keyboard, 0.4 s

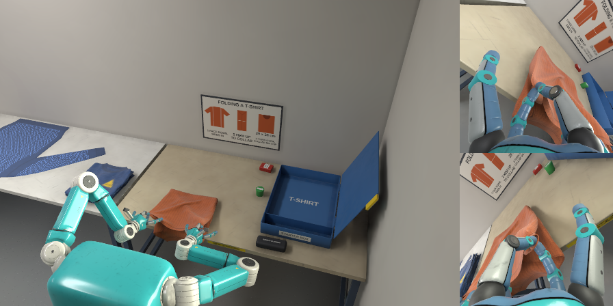R -149 1357 1273, 29 35 89, -10 94 -33, 0, tips 0 -8 121, 75 0 122, 0 2 118, -75 0 122. L -429 1356 1364, 29 35 89, 11 -94 33, 0, tips 0 7 125, 75 0 122, 0 -2 121, -75 0 122. Base. Camera 1456, 0 58 82, 100 1 0

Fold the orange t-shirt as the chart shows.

R> r15 w1 k1 L> r14 k1
